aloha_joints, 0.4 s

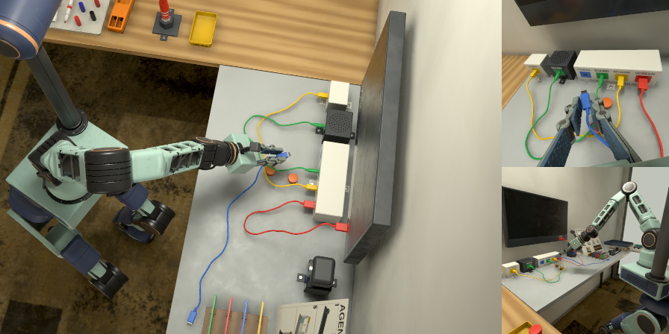R joints 8 37 52 129 18 -25 133, 458 389 118, 48 61 -63, 78 -63 -1, 16. Torso joints 311. Base. Camera 735 -241 1721, -18 32 -93, 83 56 3
[0.145, 0.651, 0.911, 2.257, 0.319, -0.431, 2.326, 0.11, 0.311, 0.000, 0.000, 0.000]

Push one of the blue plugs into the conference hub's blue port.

[-0.291, 0.707, 0.713, 2.090, 0.801, -0.678, 2.280, 0.00, 0.311, 0.000, 0.000, 0.000]
